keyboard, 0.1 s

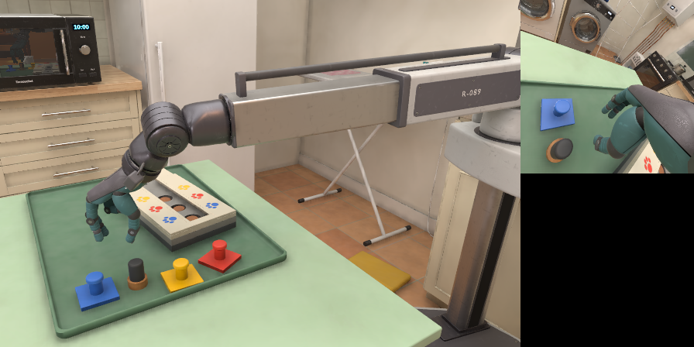R -254 391 644, 2 100 2, -97 2 23, 41, tips 15 20 122, 24 75 123, 6 76 123, -8 31 78, -18 32 70. Camera 470, 1 38 92, 100 -2 0

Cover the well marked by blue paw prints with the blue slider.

> a3 f1 s19 q3
